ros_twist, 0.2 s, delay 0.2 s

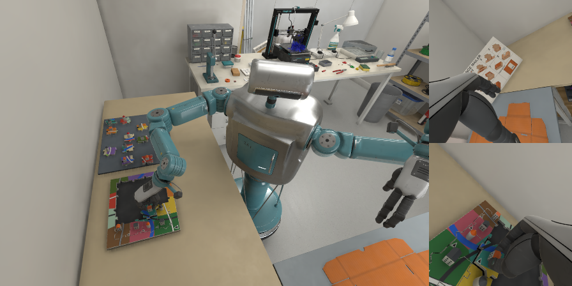R 640 -195 846, 1 -1 -100, 79 -62 1, 4, tips 15 33 124, 16 58 126, 7 45 65. L 360 421 1127, 0 0 -100, -100 0 0, 96, tips 15 12 123, 21 -106 124, 4 -106 125. Base. Camera 863 223 1578, -62 -40 -68, -58 81 5

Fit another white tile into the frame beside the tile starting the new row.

right_twist: {linear: {x: 0.004, y: 0.002, z: -0.024}, angular: {x: 0.00, y: 0.00, z: 0.00}}
right_gripper: {position: 0.000}
right_thumb: {thumb_x: 0.000, thumb_y: 0.000, thumb_z: 0.000}
right_index: {index_x: 0.000, index_y: 0.000, index_z: 0.000}
right_middle: {middle_x: 0.000, middle_y: 0.000, middle_z: 0.000}
left_twist: {linear: {x: 0.000, y: 0.000, z: 0.000}, angular: {x: 0.00, y: 0.00, z: 0.00}}
left_gripper: {position: 0.096}
left_thumb: {thumb_x: 0.000, thumb_y: 0.000, thumb_z: 0.000}
left_index: {index_x: 0.000, index_y: 0.000, index_z: 0.000}
left_middle: {middle_x: 0.000, middle_y: 0.000, middle_z: 0.000}
cmd_vel: {linear: {x: 0.000, y: 0.000}, angular: {z: 0.00}}
